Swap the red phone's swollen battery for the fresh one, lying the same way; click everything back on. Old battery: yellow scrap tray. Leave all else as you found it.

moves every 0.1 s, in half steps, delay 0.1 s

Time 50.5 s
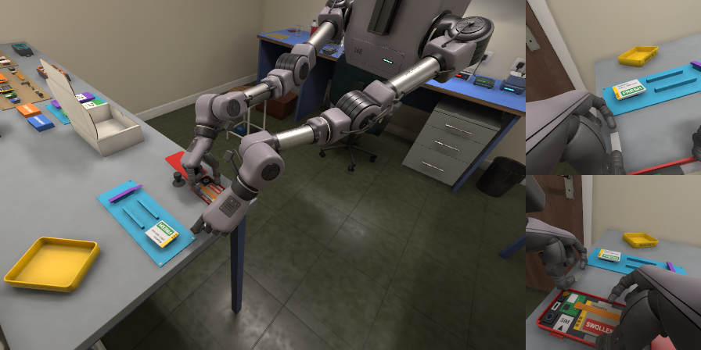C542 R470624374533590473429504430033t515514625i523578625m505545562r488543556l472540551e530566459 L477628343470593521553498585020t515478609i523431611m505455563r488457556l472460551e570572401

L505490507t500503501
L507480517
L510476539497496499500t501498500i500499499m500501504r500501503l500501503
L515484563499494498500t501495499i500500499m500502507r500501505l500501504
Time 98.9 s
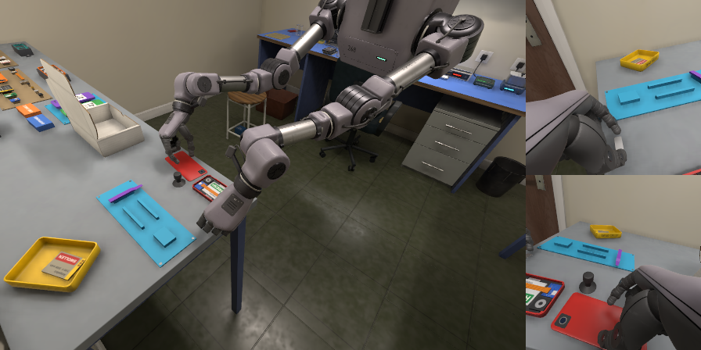C542 R446621403529592474426505433025t515519625i523574626m505543574r489540566l473538560e517577476 L478624343468591528552493585011t515472624i522435626m505457574r489460566l473463560e569569401

L500508500
hold
hold
hold
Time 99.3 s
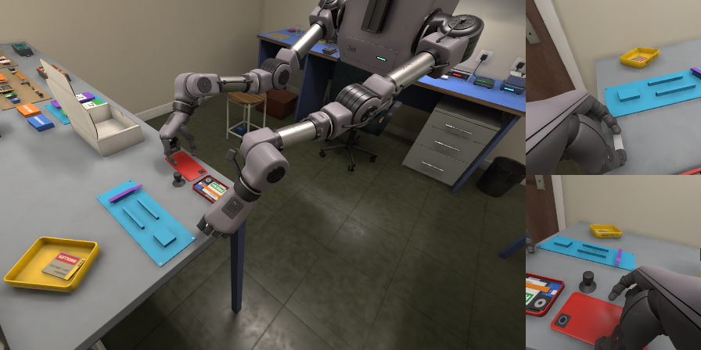C542 R446622403529592474426505433037t515511625i524582626m505543574r489540566l473538560e517577476 L478626343468591528552493585011t515472624i522435626m505457574r489460566l473463560e568568401

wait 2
Lt500497500i500503500
Lt500495500i500505500
Lt500498500
Lt500501500i500506500
Li500507500
Li499507500
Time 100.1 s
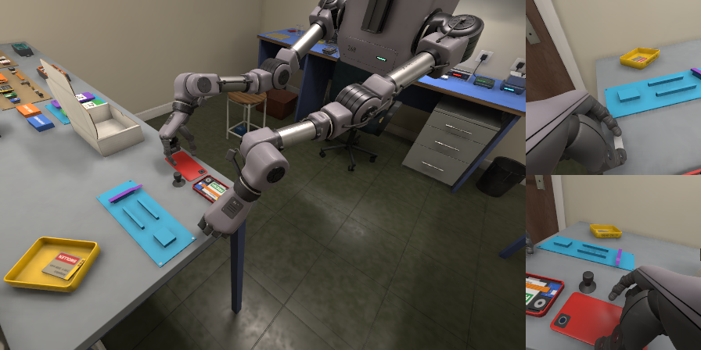C542 R446622403529592474426504433037t515511625i524582626m505543574r489540566l473538560e517577476 L477626343468591527552493585008t515471625i522439626m505457574r489460566l473463560e568568401

Li499508499
Li499508499
Lt500492498i499508497m500500499r500500499l500500499
Lt501484496i499514494m500500497r500500497l500500497
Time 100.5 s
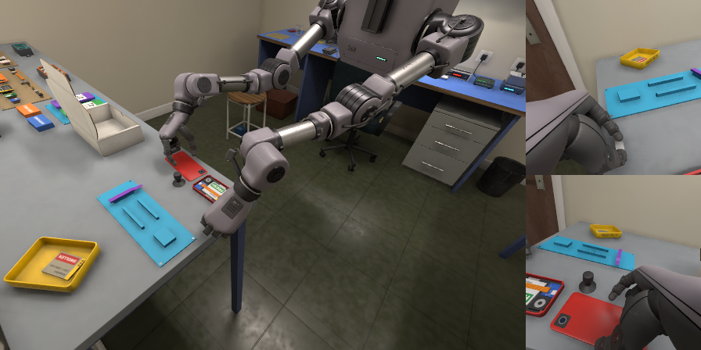C542 R446622403529592474426505433037t515511625i524582626m505543574r489540566l473538560e517577476 L477626343468591527552493585005t515472624i521447626m505457574r489460566l473463560e568568401

Lt502478493i499519490
Lt502478494m500500497r500500497
Lm500500497r500500497l500500498
Lm500500497r500500497l500500498
